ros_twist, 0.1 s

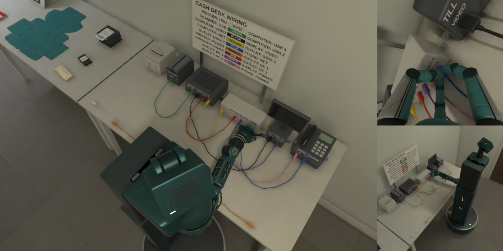R -8 620 53, -1 77 -64, 0 -64 -77, 3, tips 0 -1 144, 13 7 151, -13 7 151. Base. Camera 221 -151 1292, -35 40 -85, 78 63 -3

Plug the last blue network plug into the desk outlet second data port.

twist: {linear: {x: -0.004, y: 0.005, z: -0.002}, angular: {x: 0.00, y: 0.00, z: 0.00}}
gripper: {position: 0.024}
thumb: {thumb_x: 0.000, thumb_y: 0.025, thumb_z: -0.020}
index: {index_x: -0.030, index_y: -0.015, index_z: -0.040}
middle: {middle_x: 0.030, middle_y: -0.015, middle_z: -0.040}
cmd_vel: {linear: {x: 0.000, y: 0.000}, angular: {z: 0.00}}
